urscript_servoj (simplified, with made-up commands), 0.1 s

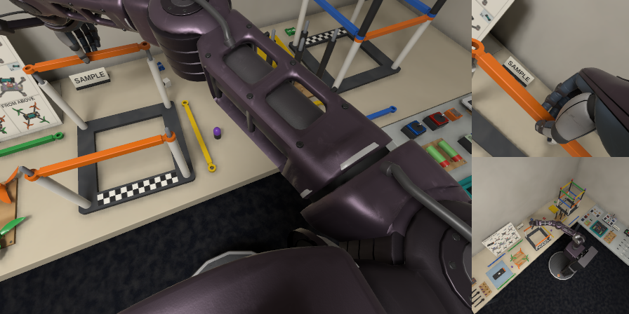R joints 97 -9 -99 40 73 -64 52, 661 109 988, 0 -1 -100, 100 5 0, 9, tips 13 27 104, 18 50 105, 4 48 105, -11 47 102, -22 47 91. Torso joints 624. Base. Head -23 60. Camera 113 -26 1327, 45 -19 -87, -39 -92 0
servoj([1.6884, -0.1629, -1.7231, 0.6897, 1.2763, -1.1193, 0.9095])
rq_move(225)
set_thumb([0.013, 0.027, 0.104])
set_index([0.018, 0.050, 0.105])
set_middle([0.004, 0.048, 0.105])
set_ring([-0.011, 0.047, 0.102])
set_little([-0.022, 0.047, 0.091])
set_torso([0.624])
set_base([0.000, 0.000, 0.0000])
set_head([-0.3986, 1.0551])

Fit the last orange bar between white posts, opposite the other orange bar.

servoj([1.6848, -0.1604, -1.7213, 0.6907, 1.2772, -1.1140, 0.9002])
rq_move(255)
set_thumb([0.011, 0.040, 0.100])
set_index([0.018, 0.044, 0.103])
set_middle([0.003, 0.045, 0.104])
set_ring([-0.010, 0.044, 0.100])
set_base([0.000, 0.000, 0.0003])
